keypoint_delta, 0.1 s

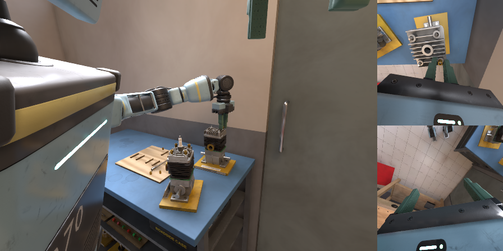R 95 -44 195, 0 100 0, -14 0 99, 110. L 158 276 863, -1 100 0, 77 1 64, 17. Base. Camera 489, -1 30 96, 100 4 0

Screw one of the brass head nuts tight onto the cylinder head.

R500500500 L500500500487499511515500490 B500500500
